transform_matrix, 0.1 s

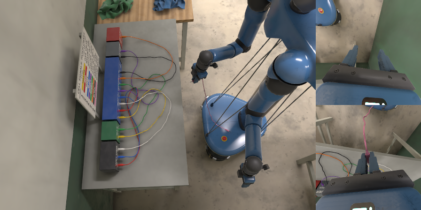R 361 -54 978, 19 7 -98, -38 92 0, 12. L 160 538 941, 0 20 -98, 1 98 20, 60. Base. Camera 532 662 2343, 4 -38 -92, -100 4 -6
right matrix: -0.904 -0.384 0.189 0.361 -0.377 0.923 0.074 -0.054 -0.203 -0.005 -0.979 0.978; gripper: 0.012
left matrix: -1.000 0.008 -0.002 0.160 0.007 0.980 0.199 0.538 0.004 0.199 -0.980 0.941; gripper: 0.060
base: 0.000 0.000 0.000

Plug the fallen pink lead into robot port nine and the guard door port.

right matrix: -0.831 -0.509 0.225 0.372 -0.490 0.861 0.136 -0.018 -0.263 0.003 -0.965 1.009; gripper: 0.000
left matrix: -1.000 0.008 -0.002 0.160 0.007 0.980 0.199 0.538 0.003 0.199 -0.980 0.941
